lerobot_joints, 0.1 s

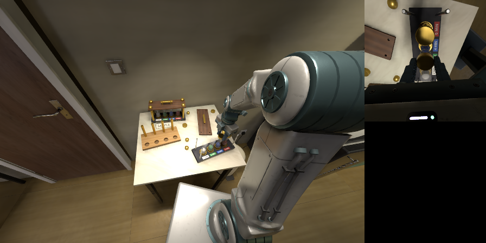R joints -19 12 -14 126 4 43 53, 433 40 141, -1 0 -100, -78 -63 1, 34. Torso joints 503. Base. Head 13 48. Camera 1 167 693, 65 15 -74, 22 -98 0
{"j1.pos": -19.2, "j2.pos": 11.8, "j3.pos": -14.4, "j4.pos": 126.2, "j5.pos": 4.2, "j6.pos": 42.7, "j7.pos": 53.0, "grip.pos": 31, "t1.pos": 502.9, "forward.pos": 0.0, "left.pos": 0.0, "turn_left.pos": 0.0, "pan.pos": 12.6, "tilt.pos": 47.9}

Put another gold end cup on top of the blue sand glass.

{"j1.pos": -19.0, "j2.pos": 12.4, "j3.pos": -14.3, "j4.pos": 126.5, "j5.pos": 4.4, "j6.pos": 41.9, "j7.pos": 52.7, "grip.pos": 29, "t1.pos": 502.9, "forward.pos": 0.3, "left.pos": 0.0, "turn_left.pos": 0.0, "pan.pos": 12.5, "tilt.pos": 47.9}
